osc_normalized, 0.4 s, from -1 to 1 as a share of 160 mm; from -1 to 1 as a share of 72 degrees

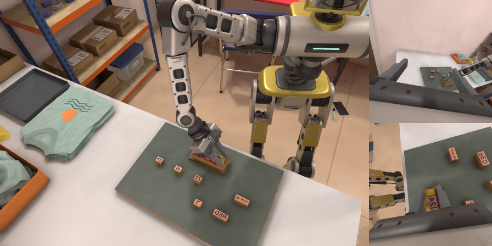R 366 -288 81, 23 58 -79, 93 -37 0, 31. L 373 109 440, 66 -71 -24, -71 -70 13, 110. Base. Camera 801 -290 831, -60 -16 -78, -15 99 -8

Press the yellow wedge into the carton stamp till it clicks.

[-0.005, -0.026, 0.094, 0.000, 0.000, 0.000, 0.44, 0.000, 0.000, 0.000, 0.000, 0.000, 0.000, -1.00, 0.000, 0.000, 0.000]
